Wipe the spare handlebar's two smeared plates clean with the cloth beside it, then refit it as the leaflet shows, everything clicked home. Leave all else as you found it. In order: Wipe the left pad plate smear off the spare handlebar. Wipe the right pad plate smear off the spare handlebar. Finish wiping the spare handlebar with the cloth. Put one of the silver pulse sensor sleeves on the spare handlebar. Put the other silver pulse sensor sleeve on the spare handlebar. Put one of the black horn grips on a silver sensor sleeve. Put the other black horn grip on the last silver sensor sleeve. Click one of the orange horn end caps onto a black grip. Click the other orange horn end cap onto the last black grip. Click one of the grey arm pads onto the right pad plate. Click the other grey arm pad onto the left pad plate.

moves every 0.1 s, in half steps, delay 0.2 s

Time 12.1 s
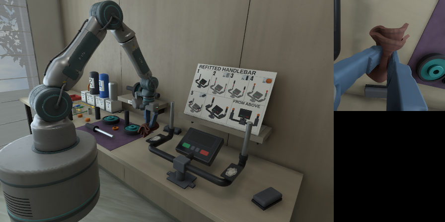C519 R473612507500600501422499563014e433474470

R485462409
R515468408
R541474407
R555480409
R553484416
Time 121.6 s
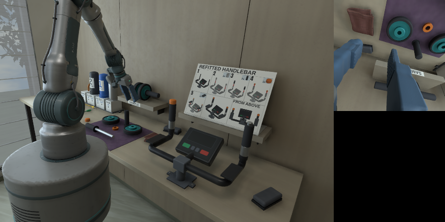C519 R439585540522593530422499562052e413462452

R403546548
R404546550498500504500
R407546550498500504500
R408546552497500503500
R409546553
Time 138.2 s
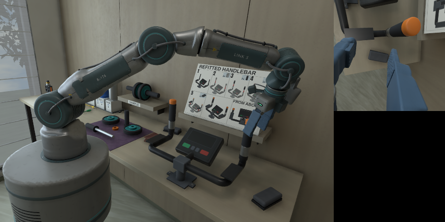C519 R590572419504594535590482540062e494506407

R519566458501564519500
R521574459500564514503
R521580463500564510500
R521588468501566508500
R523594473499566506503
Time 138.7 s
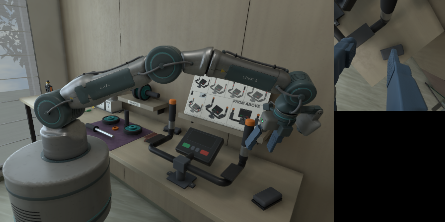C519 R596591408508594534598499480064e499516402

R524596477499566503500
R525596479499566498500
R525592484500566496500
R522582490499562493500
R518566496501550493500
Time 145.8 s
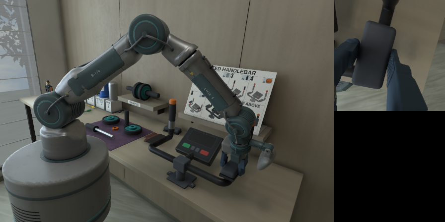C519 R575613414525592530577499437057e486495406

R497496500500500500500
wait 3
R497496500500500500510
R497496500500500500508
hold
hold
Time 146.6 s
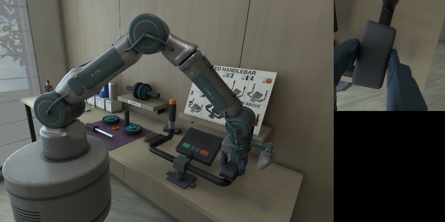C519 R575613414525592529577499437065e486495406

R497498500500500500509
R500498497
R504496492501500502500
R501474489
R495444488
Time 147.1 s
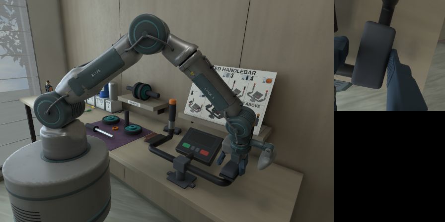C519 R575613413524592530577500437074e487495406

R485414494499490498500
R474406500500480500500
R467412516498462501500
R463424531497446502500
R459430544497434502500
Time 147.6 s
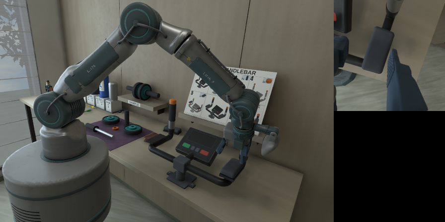C519 R571595413520592532585500448074e479487406

R456430548498432501500
R457428547498432501500
R457428548500432502500
R456432550500432502500
R457436553500432500500
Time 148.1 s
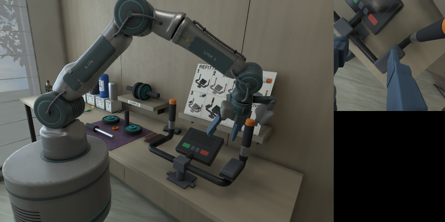C519 R560576426497594535600500509074e475482411

R455440558500432500500
R452444562500434500500
R449454566501434498500
R447460571501434498500
R445468577501432498500
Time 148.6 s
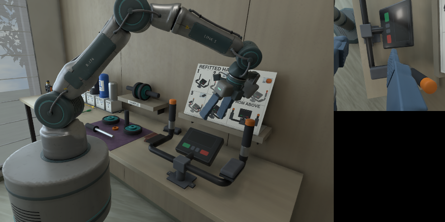C519 R550564440481594528581499558074e472479420

R444478582501434499500
R441486588502434499500
R438492594502434499497
R438498597502434499500
R438502597501434497500
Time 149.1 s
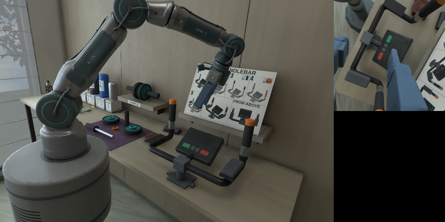C519 R536559462470595513535498594074e467476432

R437504597503434497500
R437502596504434498500
R438502596502434498500
R438502597502434496500
R437504596503436497500
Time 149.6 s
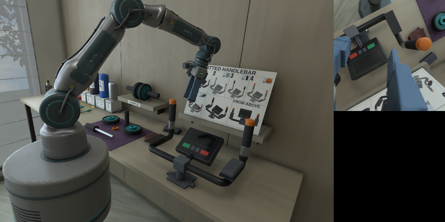C519 R520561489470595494471497596071e461476447

R439504594505436498500
R441504593505434498500
R442508594504434498500
R448514590504434498500
R455522587504434499500
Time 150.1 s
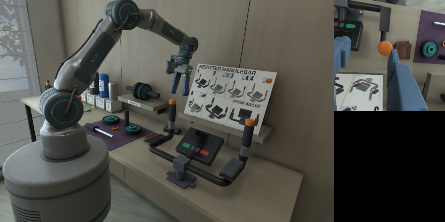C519 R506563513480596481423497564071e453477461

R464536580506434498500
R471546575506436499500
R479558567506436500500
R488568563506434498500
R497582557506434499500
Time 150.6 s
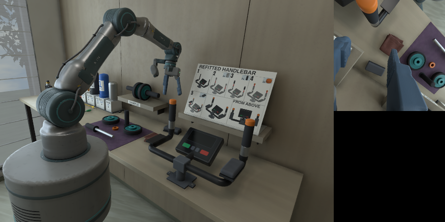C519 R499572531492597477401496516071e450484474

R504592552506434498500
R512598545506434498500
R516602544506434499500
R520604542507434498500
R523606541505434498497
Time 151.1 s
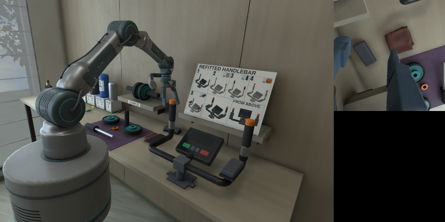C519 R501596545506598480409497459071e451495486

R523602540504434498500
R525598540502438497500
R521582532504448496500
R518562522502460496500
R509530510502478496500
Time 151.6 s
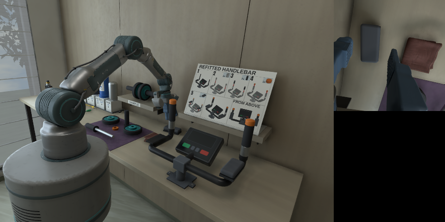C519 R508623557517598488447499415068e454509495

R502510503502492499500
hold
R499496498
hold
R502506499
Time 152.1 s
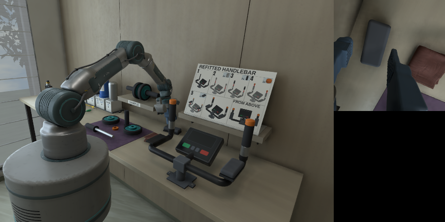C519 R509626558518598490453500412068e455512496

R506530499
R510552497
R510562497
R506554499
R503542496
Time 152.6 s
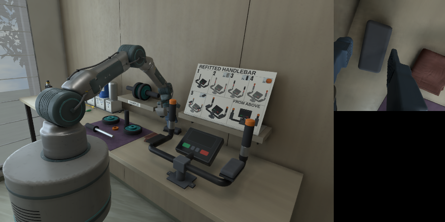C519 R511636558518598490453500412068e457519498

R501526497501500497496
R501512502
R500502504
hold
hold
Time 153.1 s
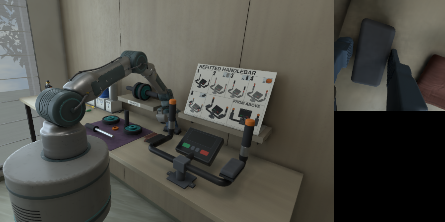C519 R512642559519598490453500412064e459524500

R497496499500500500489
R497496499
hold
hold
hold
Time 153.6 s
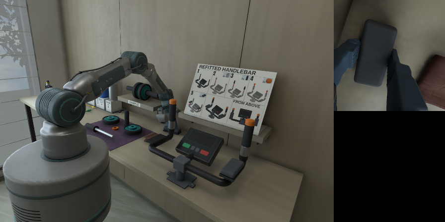C519 R512642559519598490453500412055e459524500

R496496497500500500497
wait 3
R495466498
R490434494500502500500
R475410479501512502500
R458414457502524504500
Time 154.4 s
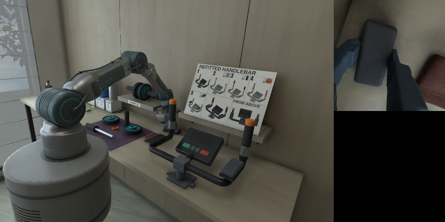C519 R512638558518598490453500412055e458519499

R446424434502538503500
R439436420499546503500
R438444411498552504500
R438444410498552504500
R440444409497552503500
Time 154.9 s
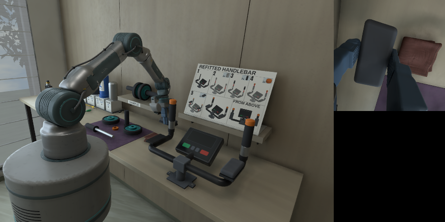C519 R500620545513598487430500428055e451497488

R441444409497552500500
R444444409497554501500
R444442408497554501500
R447442407496556500500
R449444407496558499500
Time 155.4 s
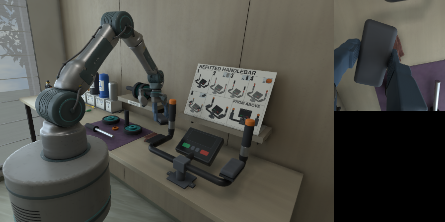C519 R484605520504598482404499471055e443479473

R456452416496562499500
R465464424496566498500
R489490436496566498500
R510512442496564499500
R531530434498560501500
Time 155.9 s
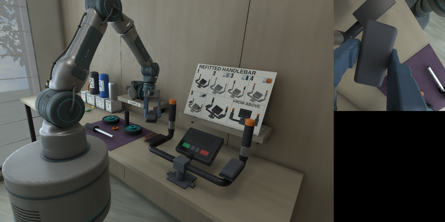C519 R475596500496598481403500525055e437469458

R539534423498554501500
R536530426500540500500
R527520445500526500500
R512508472500512500500
R503500490
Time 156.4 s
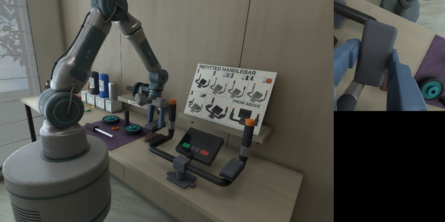C519 R484604483487598484421499562055e446470453

hold
hold
R497512500498500494500
R496528501497500490500
R493536501495500488500
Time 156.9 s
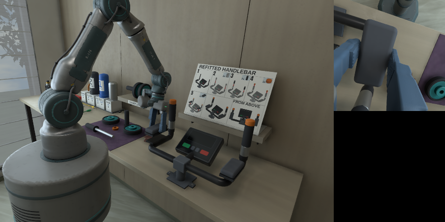C519 R484605482488598484422501563055e447470453

R494532499497500490500
R496522498
R499512498
R503504497
R506500498
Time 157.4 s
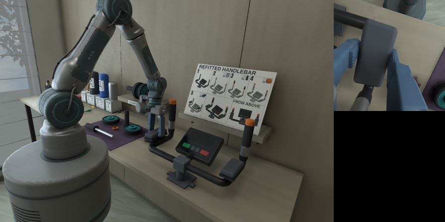C519 R484612483494598481423507563056e448473457

R504498499501500504500
R503500500502500509490
R503502500503500510500
R499506498504500507500
R496512498501500504500
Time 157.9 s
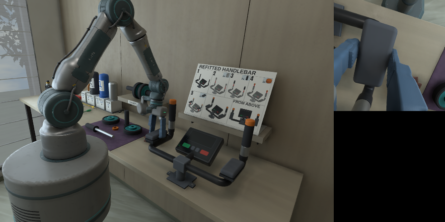C519 R485613483488598483423502563056e451474457

R496520498500500503500
R496526498500500503500
R496532498501500504500
R495534497
hold
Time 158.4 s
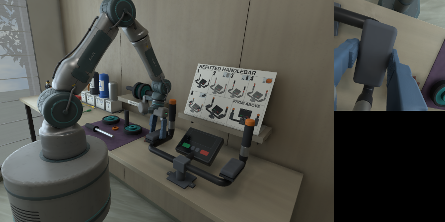C519 R485613483487598484423500563056e452475457

R495526497500500503500
R495516497498500501500
R494510499
R494504499
R494504499498500501500
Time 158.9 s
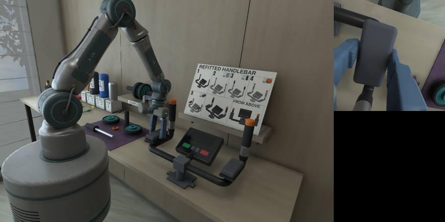C519 R485613483487598484423500563056e452474457

hold
R496502498
hold
hold
R496494498
R496486498
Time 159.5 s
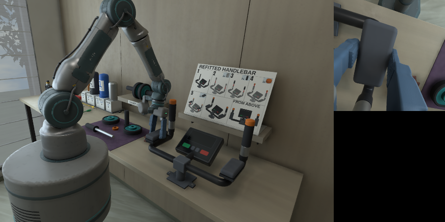C519 R485613483487598484423500563056e451474457

R497476500
R496472498500500500505
R496474498
R497480500
R499486498
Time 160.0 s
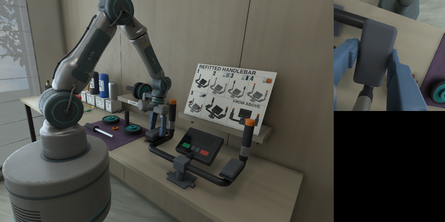C519 R484608483487598484423500563057e449472455

hold
hold
hold
R497498500
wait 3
R494502499496500495500
R492508499495500491500
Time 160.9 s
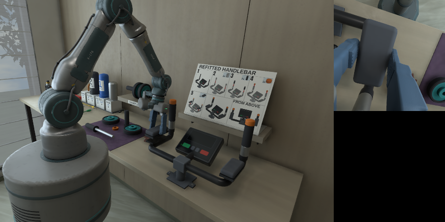C519 R485607483486598484423500563057e448472454

R492520499497500490500
R495526497498500491500
R497522497
R499512498
R502504499
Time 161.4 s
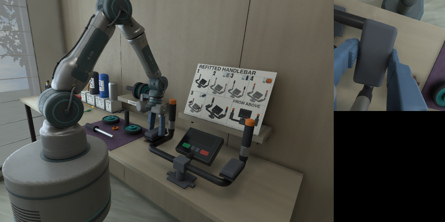C519 R484612483493598481423507563057e449473458

R504500499
R504498499501500504500
R502500499502500509490
R502502499503502510500
R499506498504502507500
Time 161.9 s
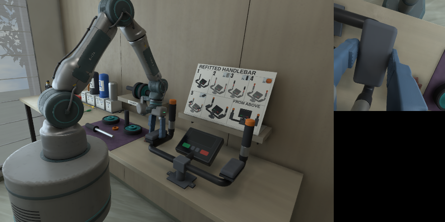C519 R485613483489598482423503563057e451474458

R499510498
R496516498501500502500
R499518498
R499524498502500506500
R499524498
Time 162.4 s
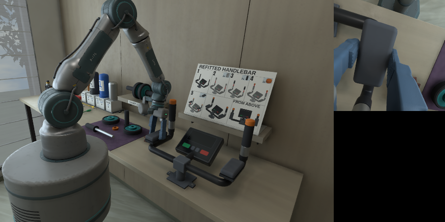C519 R484614483487598483423500564056e453475458

R499522498
R499514498498500504500
R499506498
R499500498498498501500
R499494498
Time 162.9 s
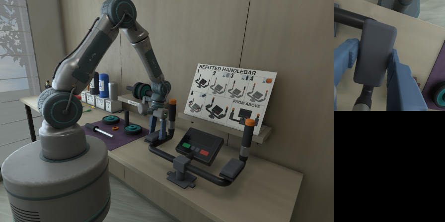C519 R484615483486598484423500564056e452475458

hold
hold
R497496497500500500500
hold
hold
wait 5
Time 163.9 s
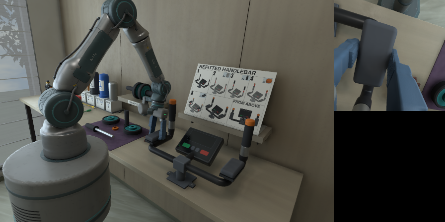C519 R484615483486598484423500564056e452475458

R497496497500500500510
R497498497500500500508
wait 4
R497498497500500500510
R496498501
R493496504498500501500
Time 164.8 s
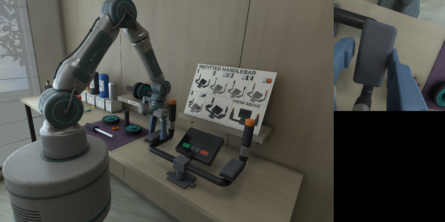C519 R484615483486598484423500564065e452475458

R492480506
R495454507
R503428500502500499500
R508416491506500498500
R520422468513500497500
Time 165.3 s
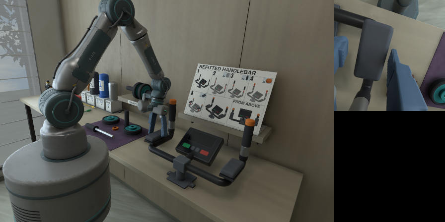C519 R484607484486598483423500564074e448472455

R532436442522502492500
R544446425525502487500
R552446425526500484500
R556444430521500482500
R559446430517500483500
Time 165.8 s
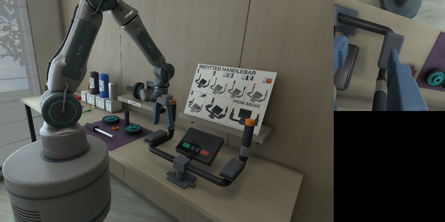C519 R493591471494600501423495564074e438462436

R558446426513500484500
R558448423510500484500
R556448420508502485500
R551452421507502486500
R542460431504500489500
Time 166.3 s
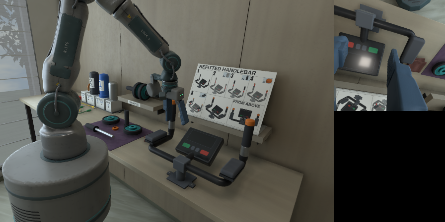C519 R508578453508599514423497563074e430459425

R532468447502500490500
R517480468
R506490485500502497500
hold
hold
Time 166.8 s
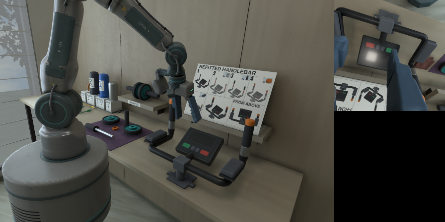C519 R515571441514598517423500564074e428458421

R497498500
hold
hold
hold
hold
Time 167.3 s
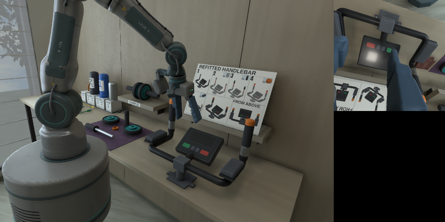C519 R515571441514598517423500564074e428458421

hold
hold
hold
hold
hold
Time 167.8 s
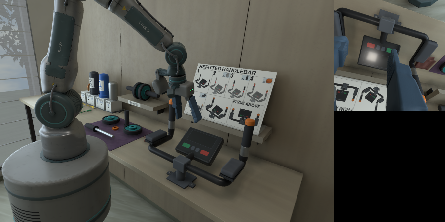C519 R515571441514598517423500564074e428458421

done
